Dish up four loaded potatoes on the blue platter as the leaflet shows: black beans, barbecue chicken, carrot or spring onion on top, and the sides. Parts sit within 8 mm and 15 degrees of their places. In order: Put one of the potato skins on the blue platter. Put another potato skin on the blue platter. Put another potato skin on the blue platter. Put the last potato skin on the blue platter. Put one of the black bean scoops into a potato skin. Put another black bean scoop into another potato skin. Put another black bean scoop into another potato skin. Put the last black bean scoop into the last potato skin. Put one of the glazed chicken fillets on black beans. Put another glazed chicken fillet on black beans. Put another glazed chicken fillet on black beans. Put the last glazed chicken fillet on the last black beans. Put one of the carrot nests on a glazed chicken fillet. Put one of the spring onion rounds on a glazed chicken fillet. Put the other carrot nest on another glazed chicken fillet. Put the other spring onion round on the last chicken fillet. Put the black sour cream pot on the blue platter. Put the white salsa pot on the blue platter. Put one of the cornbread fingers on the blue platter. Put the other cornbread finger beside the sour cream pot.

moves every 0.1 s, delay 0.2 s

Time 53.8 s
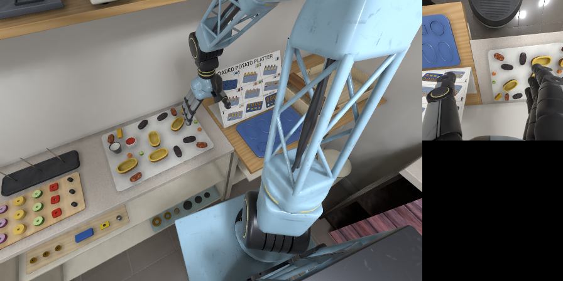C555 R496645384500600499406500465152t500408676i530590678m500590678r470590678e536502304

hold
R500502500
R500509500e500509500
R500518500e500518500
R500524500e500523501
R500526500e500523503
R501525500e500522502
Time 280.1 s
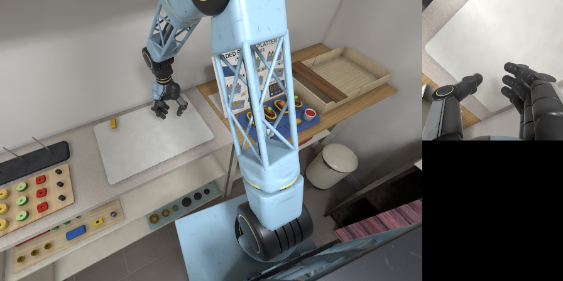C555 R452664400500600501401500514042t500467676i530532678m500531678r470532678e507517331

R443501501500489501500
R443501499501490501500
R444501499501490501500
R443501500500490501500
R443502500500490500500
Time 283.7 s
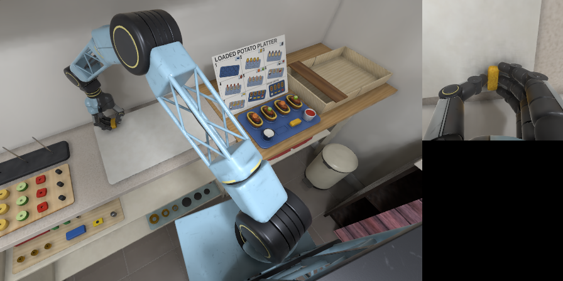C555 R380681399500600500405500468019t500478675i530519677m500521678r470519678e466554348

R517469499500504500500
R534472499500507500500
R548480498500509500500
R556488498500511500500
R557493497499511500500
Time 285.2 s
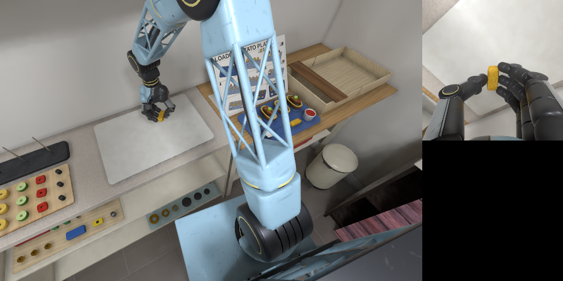C555 R446664396500600500401500513019t500478675i530519677m500521678r470519678e505518331

R558498498499512499500
R558499498500512499500
R557498497500511499500
R558498497499511499500
R557498498500511500500
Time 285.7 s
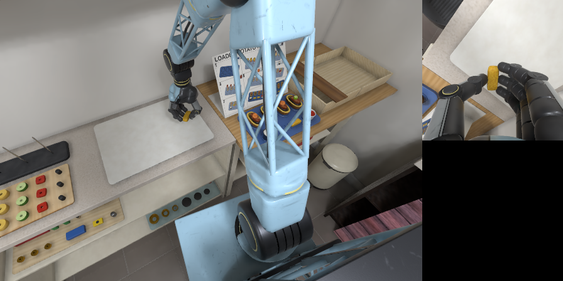C555 R476663395500600500406499533019t500478675i530519677m500521678r470519678e518511324

R557499498500511500500
R558498497500511499500
R557498497499511499500
R557498497500511499500
R557499497500512500500
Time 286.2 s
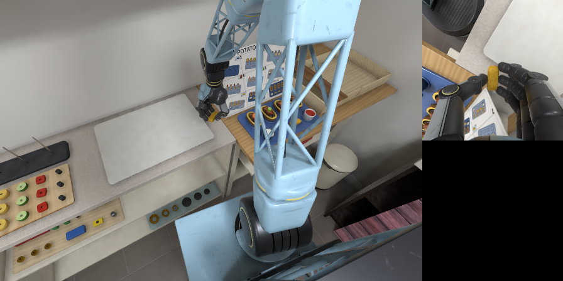C555 R509662393500600500415499553019t500478675i530519677m500521678r470519678e530507317

R558498497500512500500
R558498498499511499500
R557498497499511499500
R557498497500511499500
R557498497500511499500
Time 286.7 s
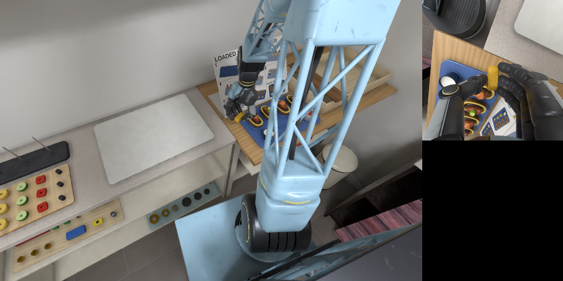C555 R539662392499600500428500569019t500478675i530519677m500521678r470519678e538506314

R558499498500511499500
R557500498500511499500
R556500497500511500500
R550501497500510500500
R542504498500509499500
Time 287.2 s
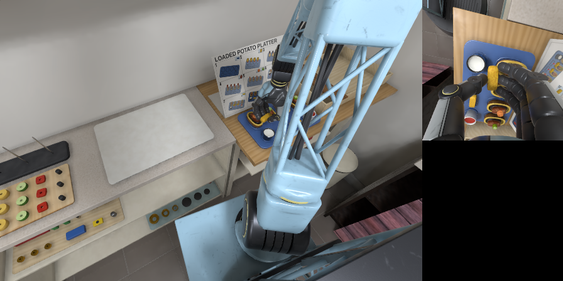C555 R568661391500600500443500582019t500478675i530519677m500521678r470519678e547506315

R529507499500506499500
R518508500500504499500
R509505500
hold
hold
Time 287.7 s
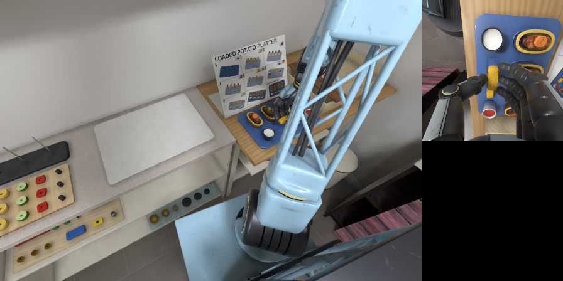C555 R585664390499600500453500588019t500478675i530519677m500521678r470519677e551508319

hold
hold
R500506499
R501513499500499500500
R501521499
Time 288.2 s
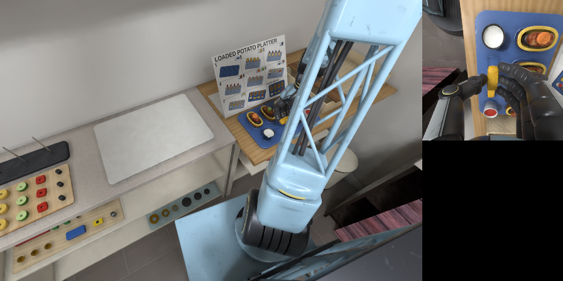C555 R585665390500600500453500589019t500478675i530519677m500521678r470519677e552509320

R501524500500499500500
R501524500
R500522500
R500516499
R500510500t500504499m500495499r500498500
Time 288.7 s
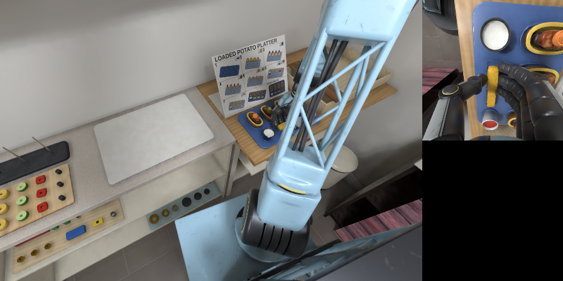C555 R586675389500600500452500588019t500478675i530519677m500521678r470519677e554512327

R500505500t500501500i500499500m500498500r500499500
R500503500t500499500i500501500m500501500r500501500
hold
Rt500499500i500501500m500501500r500501500
R500500500i500502500m500501500r500501500
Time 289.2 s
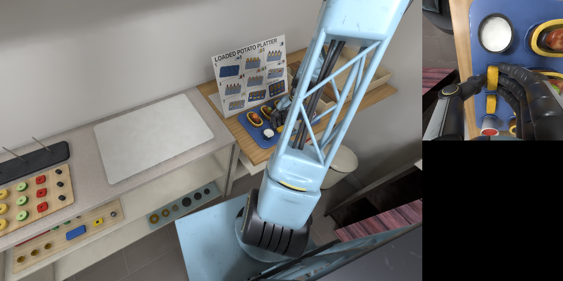C555 R586679389500600500452500588022t500477675i530519677m500522678r470520678e556514331

Rt500497500i500503500m500503500r500503500
Rt500494500i500506500m500505500r500506500
Ri500506501r500506500
hold
hold
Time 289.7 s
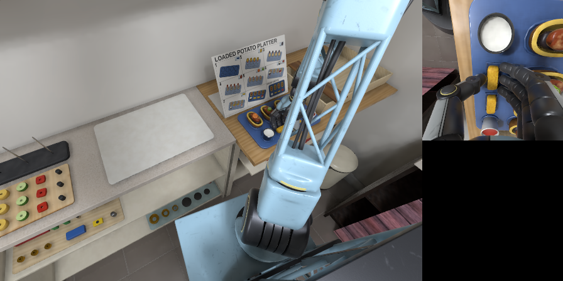C555 R586679389500600500452500588031t500472676i530525677m500526678r470525678e556514331

R500491500
R500481500i500501500
R500470499
R500462498t500498500i500503500m500502500r500502500
R501453494t500495500i500506500m500505500r500506500
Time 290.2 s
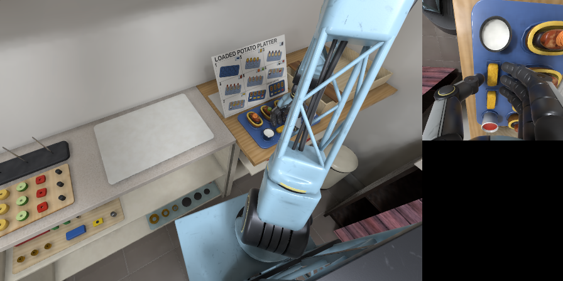C555 R586673389500600500452500588034t500470675i530527678m500527678r470527678e554511325

R502448488t500491500i500509500m500509500r500509500
R504448479t500489500i500511500m500511500r500511500
R506452470t500488500i500511500m500512500r500511500
R507458462t500488500i500511500m500512500r500512500
R508465457t500487500i500512500m500512500r500512500
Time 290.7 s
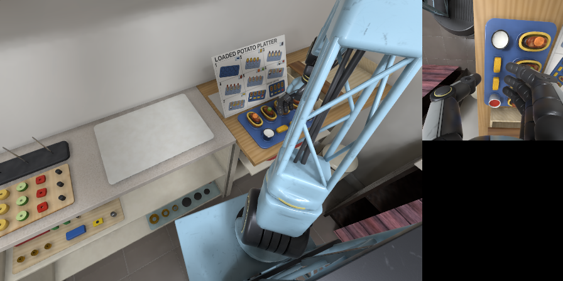C555 R587647381500600501452499588056t500460676i530539678m500539678r470539678e548502302

R508473459
R507479464
R505485473
R503489480
R502495490
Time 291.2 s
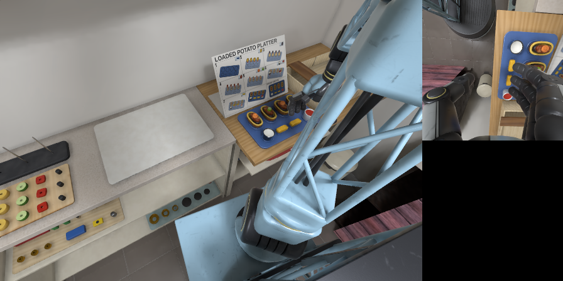C555 R591634364500600501452499588079t500448676i530550678m500550678r470550678e543499282

hold
hold
R500500500
hold
hold
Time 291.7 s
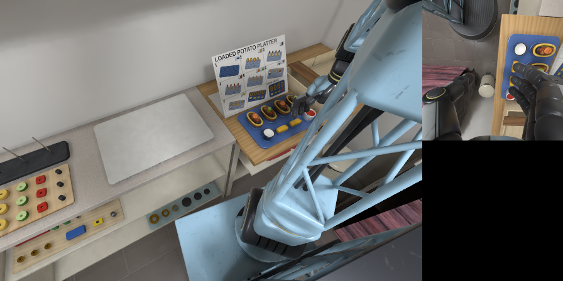C555 R591632360500600500452500588080t500447676i530550678m500550678r470550678e542498277

hold
hold
hold
hold
hold
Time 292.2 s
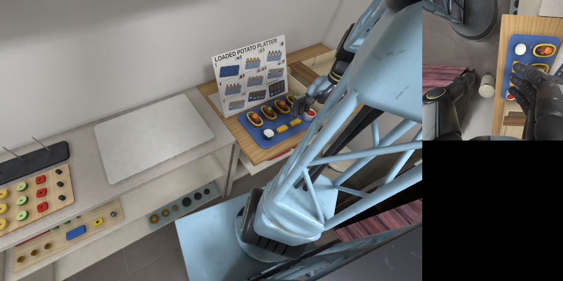C555 R591632360500600500452500588080t500447676i530550678m500550678r470550678e542498277

hold
hold
hold
hold
hold
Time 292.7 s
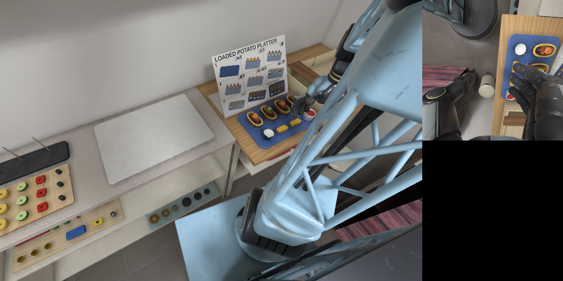C555 R591632360500600500452500588080t500447676i530550678m500550678r470550678e542498277

done
